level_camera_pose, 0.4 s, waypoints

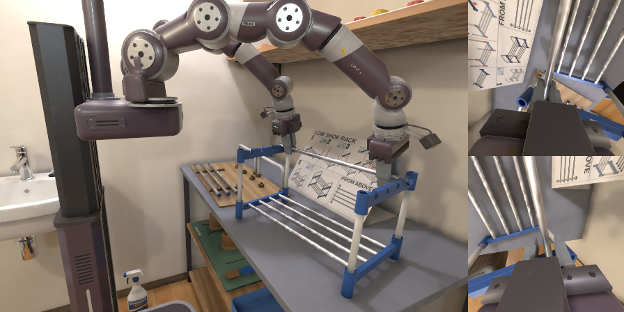R 397 217 607, 24 95 18, 78 -30 56, 33. L 205 208 879, 24 96 18, -78 29 -55, 11. Base. Camera 446, 0 26 97, 100 -2 0
R599554402524595518578470556033 L551552470524596518422529445011 B500500500

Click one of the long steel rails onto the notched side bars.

L551552470524596517422529444000
